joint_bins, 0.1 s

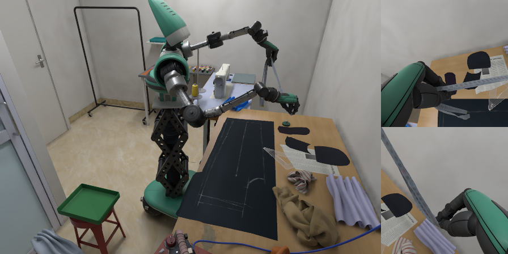R joints 30 52 -4 90 56 -55 -2, 605 -430 1204, 43 4 -90, 90 7 43, 0, tips 14 44 124, 25 45 124, 7 52 126, -10 43 56, -22 42 51. L joints 108 -3 -80 53 68 -85 66, 579 -106 1351, 2 -14 -99, -99 -14 0, 0, tips 15 -46 125, 21 -52 126, 6 -48 126, -12 -47 122, -28 -49 110. Torso joints 417. Base. Camera 92 -1452 1731, 1 86 -51, 100 -2 -1

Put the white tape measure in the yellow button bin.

129 127 127 128 127 127 129 1 128 128 128 128 128 128 128 128 128 128 128 128 128 128 128 128 128 128 128 128 128 128 0 128 128 128 128 128 128 128 128 128 128 128 128 128 128 128 128 128 128 128
